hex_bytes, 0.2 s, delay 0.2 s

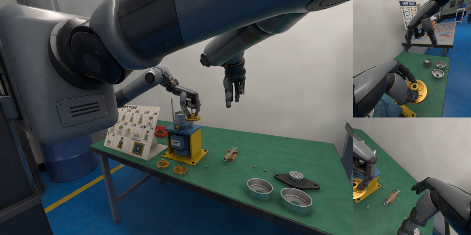R 201 127 623, 0 100 -1, 47 0 88, 96, tips 17 -12 122, 29 104 124, 6 105 125, -13 40 66. L 53 178 682, 10 91 -39, -97 0 -23, 5, tips 17 -31 123, 25 -61 125, 6 -45 63, -14 -43 56. Base. Camera 456, -2 27 96, 100 8 0

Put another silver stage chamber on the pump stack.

5EC72987C7FC8017AA0008008008008008008008008008008008008006FD8426167218079C3FFF800800800800800800800800800800800800800800800
